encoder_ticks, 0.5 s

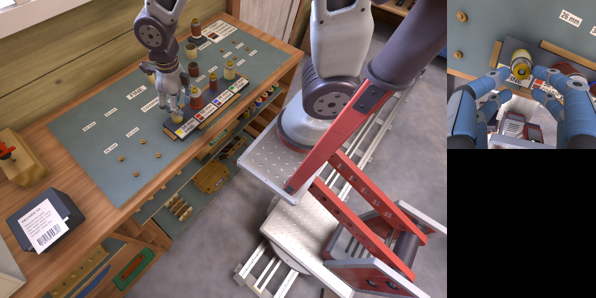R joints -31 17 129 0 34 100, 631 207 936, 0 0 -100, 36 -93 0, 29, tips 19 -23 147, 18 22 146, -18 22 147, -18 -22 147. Torso joints 402. Base. Camera 237 460 1444, 31 -38 -87, -77 -64 1
1696,2239,3518,2046,2436,3184,29,19,-23,147,18,22,146,-18,22,147,-18,-22,147,402,0,0,2048

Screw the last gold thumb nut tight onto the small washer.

1726,2250,3501,2043,2446,2393,29,19,-23,147,18,22,147,-18,22,147,-18,-21,147,402,0,0,2048
